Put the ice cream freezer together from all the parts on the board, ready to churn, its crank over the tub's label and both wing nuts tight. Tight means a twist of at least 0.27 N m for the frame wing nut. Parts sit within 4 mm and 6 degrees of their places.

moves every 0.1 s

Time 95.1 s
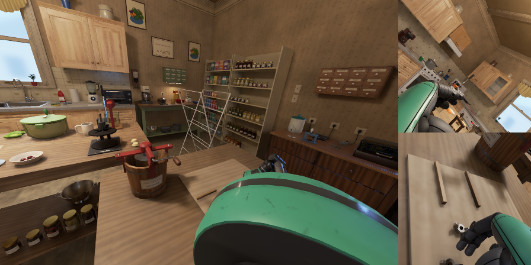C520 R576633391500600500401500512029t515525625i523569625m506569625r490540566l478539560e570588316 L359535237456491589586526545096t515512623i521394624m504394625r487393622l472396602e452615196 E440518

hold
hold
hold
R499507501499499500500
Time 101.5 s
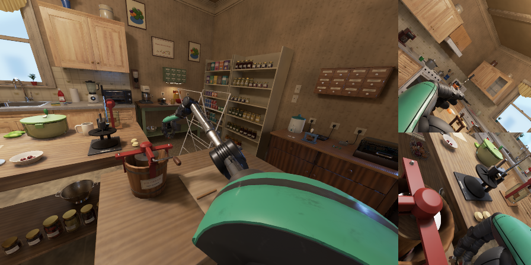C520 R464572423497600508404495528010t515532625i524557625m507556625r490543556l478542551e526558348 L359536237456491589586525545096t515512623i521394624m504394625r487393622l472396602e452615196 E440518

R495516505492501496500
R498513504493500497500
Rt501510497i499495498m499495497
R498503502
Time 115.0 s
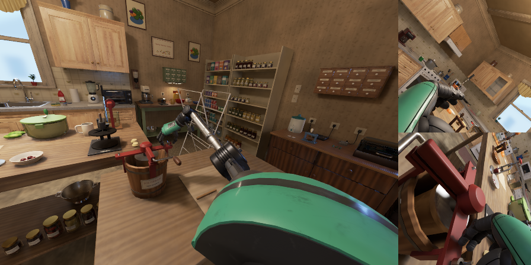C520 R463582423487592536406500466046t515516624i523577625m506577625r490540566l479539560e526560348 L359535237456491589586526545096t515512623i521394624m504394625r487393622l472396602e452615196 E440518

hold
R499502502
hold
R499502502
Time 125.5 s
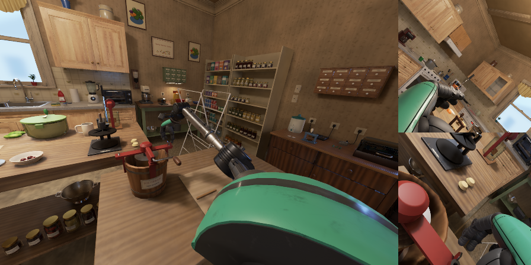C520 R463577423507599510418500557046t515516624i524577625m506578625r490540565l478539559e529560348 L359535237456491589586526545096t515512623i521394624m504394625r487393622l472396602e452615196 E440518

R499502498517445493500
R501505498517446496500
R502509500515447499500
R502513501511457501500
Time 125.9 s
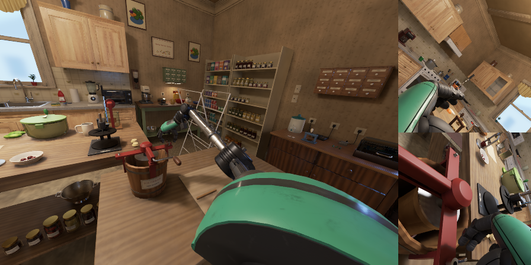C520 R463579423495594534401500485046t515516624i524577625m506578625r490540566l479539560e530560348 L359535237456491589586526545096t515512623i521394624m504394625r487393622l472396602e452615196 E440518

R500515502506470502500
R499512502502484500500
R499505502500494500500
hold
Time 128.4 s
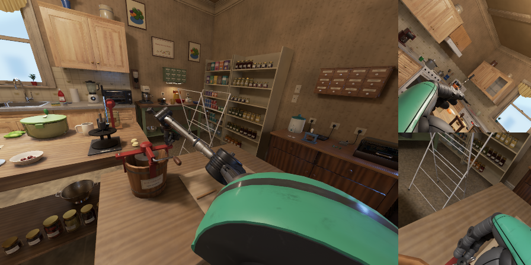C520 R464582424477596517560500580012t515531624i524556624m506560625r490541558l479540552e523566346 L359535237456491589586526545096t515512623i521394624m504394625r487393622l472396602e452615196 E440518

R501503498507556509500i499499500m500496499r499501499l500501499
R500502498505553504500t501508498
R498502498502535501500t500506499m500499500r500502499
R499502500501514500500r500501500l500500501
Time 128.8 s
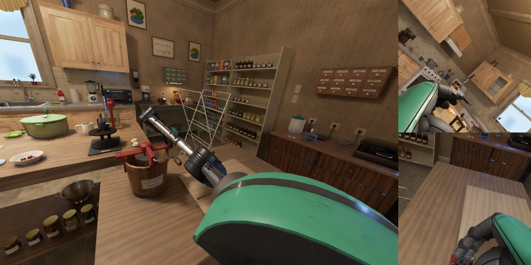C520 R465582424487593535595501532012t516532624i523556625m507561625r490542557l478541551e506564344 L359536237456491589586525545096t515512623i521394624m504394625r487393622l472396602e453615196 E440518

Ri500498499m500497499
R500502501t500507498
Rt500506498
R500501499500498500500t500502499i499500500m499500500
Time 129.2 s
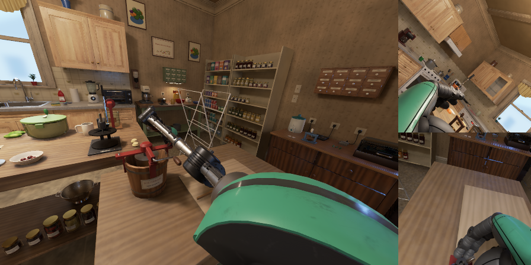C520 R465582424488592536595501531012t516531624i523556625m507560625r490542557l478541552e504564344 L359536237456491589586526545096t515512623i521394624m504394625r487393622l472396602e452615196 E440518

R500500498500494500500t500499500i500501500m500501500
R501497500499485499500i500502500m500502500
R500493501498474499500t499499500i500502500m500502500
R499489503495460496500t499498500i500503500m500503500
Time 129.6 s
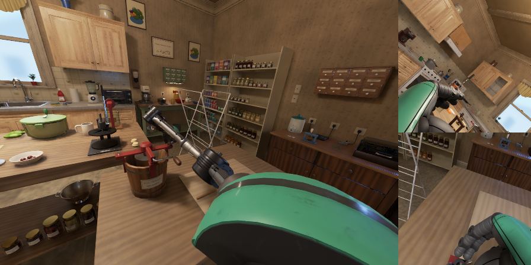C520 R465580423480593530584500555017t516529624i523558625m507562625r490542557l478541552e512566345 L359535237456491589586526545096t515512623i521394624m504394625r487393622l472396602e452615196 E440518

R498489504492450492500t499495500i500508501m500506500r500499502l500499501e545491508
R496493505491446487500t500490500i500514501m500510500r500499504l501499504e537486507
R494498504492445483500t500488500i500516500m500513500l500499503
R492501503495445482500t500492500l500500502
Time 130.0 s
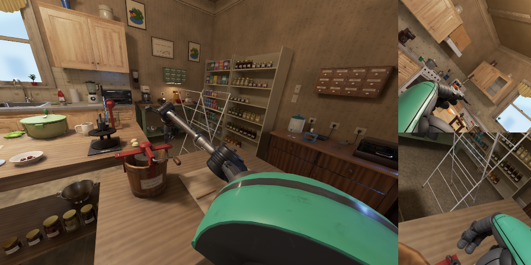C520 R464577424487599504523499597042t515518625i523574625m507575625r490541561l478540555e523563347 L359535237456491589586526545096t515512623i521394624m504394625r487393622l472396602e452615196 E440518

R493501502499444484500r500500502l500500502
R495501501501443489500
R497501500502442493500r500500502
R498501500505443494500r500500502l501500502
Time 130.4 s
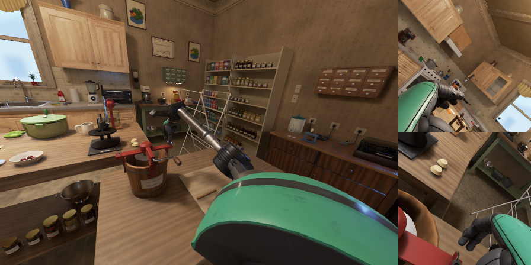C520 R463577423503600501446501584047t515516625i523577625m507578625r490541563l478540557e529561348 L359535237456491589586526545096t515512623i521394624m504394625r487393622l472396602e452615196 E440518

R498500499509444492500r500500502
R498501498514445491500r500500502
R498502498517445493500l500499501
R500505498517445496500r500499501
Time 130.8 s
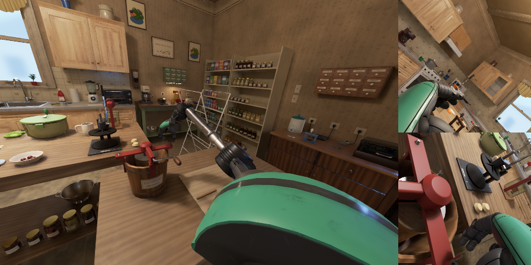C520 R463577423505597525402500521047t515516625i523577625m507578625r490541565l478539559e531560348 L359535237456491589586526545096t515512623i521394624m504394625r487393622l472396602e452615196 E440518

R502509499515447499500r500499501
R502513501511457501500
R501514502506470501500
R499511502502484500500
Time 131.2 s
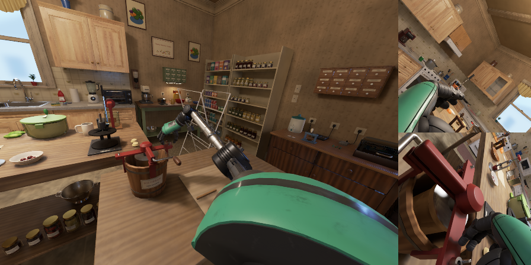C520 R464581423487592536406500467047t515516625i523577625m507578625r490540566l478539559e528560348 L359535237456491589586526545096t515512623i521394624m504394625r487393622l472396602e452615196 E440518

hold
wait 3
R499501502
R499501502
hold
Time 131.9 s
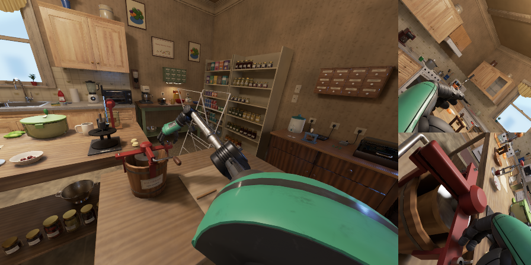C520 R464582423487593536406500465047t515516625i523577625m507578625r490540566l478539559e527560348 L359535237456491589586526545096t515512623i521394624m504394625r487393622l472396602e452615196 E440518

R499501502
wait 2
R499501503t500506500i500495500m500494500
R498501503t500512500i500490500m500489500
R498501503t500512500i500489500m500488500
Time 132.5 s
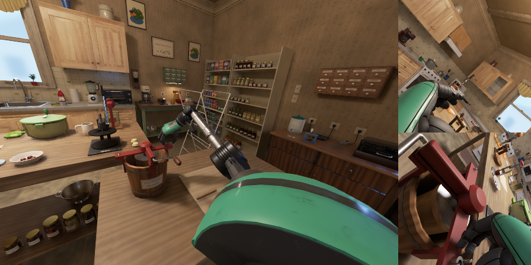C520 R464582423487593536406500465031t515524625i523570625m507570626r490540566l478539559e526560348 L359535237456491589586526545096t515512623i521394624m504394625r487393622l472396602e452615196 E440518

R498502503499504500500t500512500i500489500m500488500
R497502503496522500500t500501499i500499500m500499499
R496502502491543499500t500505499i500499500m499497499r500500499l501500499e530502498
R495502503486553501500t501507498i500499499m499496498r500500497l501501497e524498499
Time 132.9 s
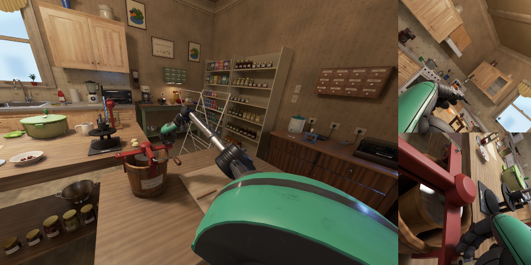C520 R463582423501595530400500504021t515529624i523565625m506565625r490540565l479539559e531561348 L359536237456491589586526545096t515512623i521394624m504394625r487393622l472396602e452615196 E440518

R495501505483554504500i500497499
R497502506482554508500t501508498i500497499m500495498r500500497l501500497
R498501506485555510500r500500497l500500498
R499502505490556509500m500496499l500500498
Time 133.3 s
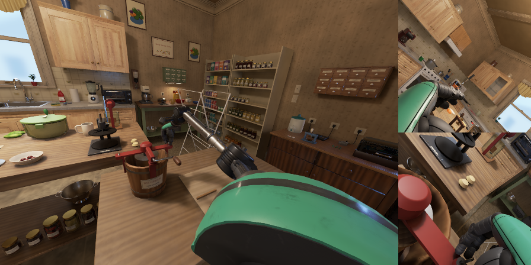C520 R463582424503600505432499573017t515530624i523561624m506563624r490540561l479540555e532561348 L359535237456491589586526545096t515512623i521394624m504394625r487393622l472396602e452615196 E440518

R499502504494557507500r500500497l500500498
R500502503496557508500t500507498l500501498
R501502503498557511500r500501497l500501498
R502503502500556514500l500501498
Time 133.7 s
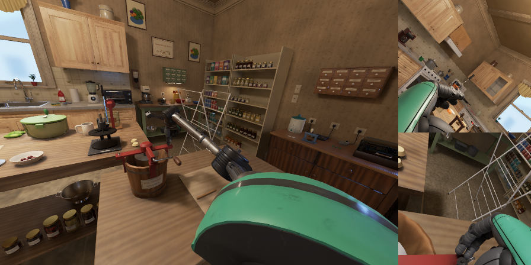C520 R463582424491600502506499600016t514531624i523561624m506562625r490541558l478540553e528563347 L359535237456491589586526545096t515512623i521394624m504394625r487393622l472396602e452615196 E440518

R503502500503555517500r500501498
R503503499506555517500l500501499e490505498
R503503498508555515500r500501499l500501499
R501504498507556509500
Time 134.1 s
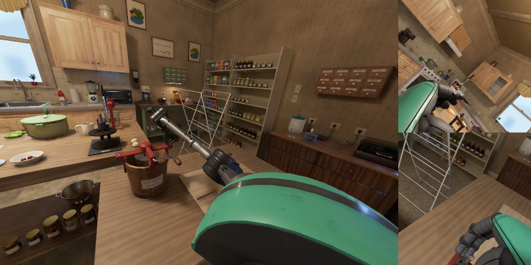C520 R464582424478594525574500567016t515531624i523561624m507562625r490542557l478542551e520566346 L359535237456491589586526545096t515512623i521394624m504394625r487393622l472396602e452615196 E440518

R500504498505554504500r499501499
R498502499503535501500
R499502500501514500500r500501500
Rr500501500
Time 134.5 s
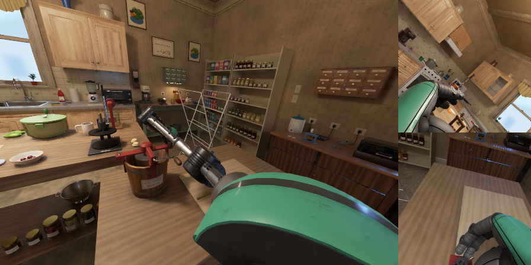C520 R465582424488593536595500531016t516531624i523561624m507563625r490542556l478542551e505564344 L359536237456491589586525545096t515512623i521394624m504394625r487393622l472396602e453615196 E440518

hold
Rt500505499
R500502500499498500500t500502500m500499500
R501502500499494500500t499500500i500501500m500501500
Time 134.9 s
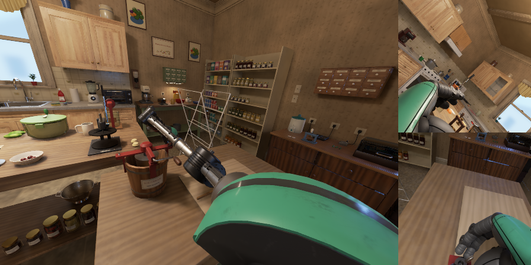C520 R465582423488593536595500533017t517530624i523561624m507563625r490543556l478542551e505564344 L359536237456491589586525545096t515512623i521394624m504394625r487393622l472396602e453615196 E440518

R501499501499485499500t499499500i500502500m500502500
R501494502498475499500t499499499i500503500m500503500
R499490503495461496500t499499499i500503500m500503500e546497509
R498489505492450492500t500495500i500506501m500507500r500499501l500499501
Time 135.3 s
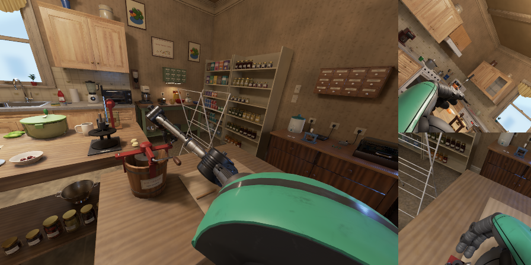C520 R465579424479595524573499568022t516528624i523565624m507566625r490543556l478542551e516566346 L359535237456491589586526545096t515512623i521394624m504394625r487393622l472396602e452615196 E440518

R496493505490445487500t499489500i500512501m500512500r500500503
R494497504491445483500t500490501r500498505l501498505
R492500503495445482500t500493500r500499503l501499503
R493501502498444484500i500503500r500497504l501499505
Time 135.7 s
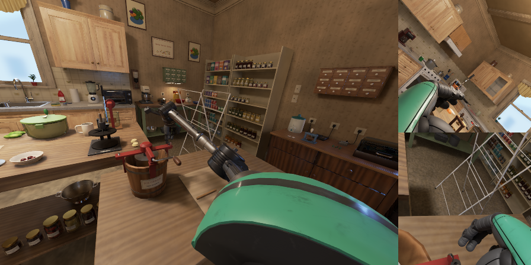C520 R464578424494600501504499600044t515518624i523576625m507577625r490541561l478540555e524562348 L359536237456491589586526545096t515512623i521394624m504394625r487393622l472396602e452615196 E440518

R496501501501443489500t500498500r500498504l500499504
R497501500502443493500
R498501499505443493500r500500502
R498501499508444492500r500501501l501500501
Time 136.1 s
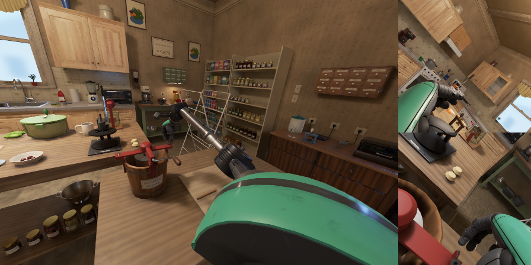C520 R463578423506600505431500572046t515516624i523577625m507577625r490539565l478539559e530561348 L359535237456491589586526545096t515512623i521394624m504394625r487393622l472396602e452615196 E440518

R497501498513444492500r500501501
R498502498517445493500r500501501
R501505499518446496500
R503508500516447499500
